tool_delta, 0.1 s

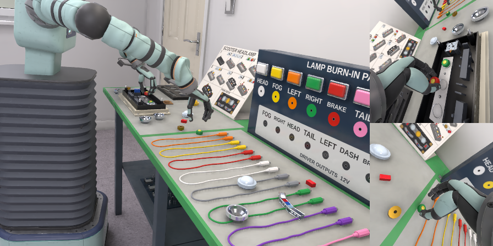R 69 326 1054, 0 100 1, 91 0 41, 39, tips 12 14 105, 18 65 105, 4 65 105. L -145 322 1376, 0 100 0, -95 0 30, 17, tips 12 -23 104, 18 -51 105, 3 -54 105. Base. Camera 381, 2 31 95, 100 -7 0

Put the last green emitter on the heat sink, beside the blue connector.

R489504502500499502499t500501500i500500500m500500500 L500501502500500500485t501488497i499507498m501506498 B500500500
